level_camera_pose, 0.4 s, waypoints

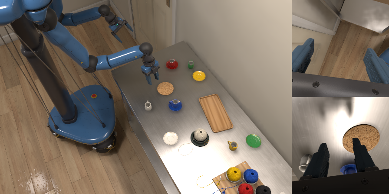R -44 1361 1066, 13 97 -19, 77 3 64, 45. L -222 1350 1446, 49 87 -9, -72 35 -60, 94. Base. Camera 1441, -5 82 57, 100 6 0
R489840517513597481577503564045 L445838611549587491428535440094 B500500500

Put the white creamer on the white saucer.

R482841499504595468598502518045
